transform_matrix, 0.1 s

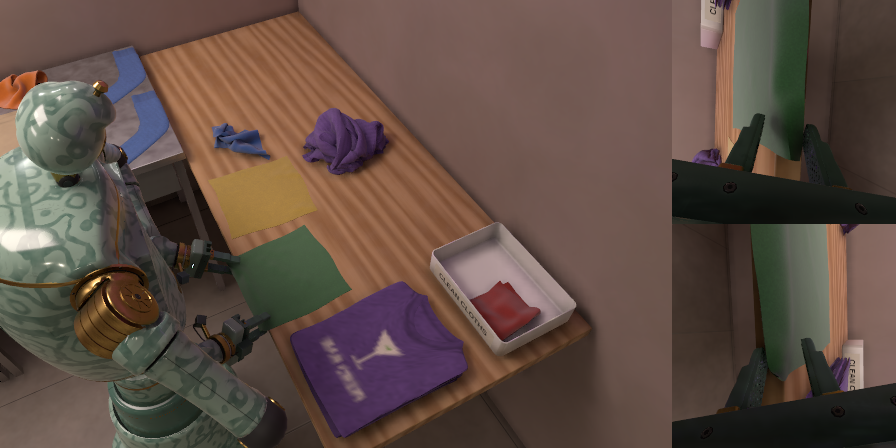R 300 -106 805, 84 34 -42, 39 17 91, 36. L 297 105 798, 83 -33 -44, -41 16 -90, 40. Base. Camera 192 -804 1984, 27 58 -77, 89 -45 -3
right matrix: -0.380 0.388 0.840 0.300 0.925 0.174 0.338 -0.106 -0.015 0.905 -0.425 0.805; gripper: 0.036
left matrix: -0.371 -0.409 0.834 0.297 -0.929 0.160 -0.334 0.105 0.003 -0.899 -0.439 0.798; gripper: 0.040
base: 0.000 0.000 0.000

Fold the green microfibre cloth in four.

right matrix: -0.380 0.386 0.841 0.295 0.925 0.173 0.339 -0.106 -0.015 0.906 -0.423 0.811; gripper: 0.030
left matrix: -0.369 -0.409 0.835 0.289 -0.929 0.159 -0.333 0.109 0.003 -0.899 -0.439 0.807; gripper: 0.030
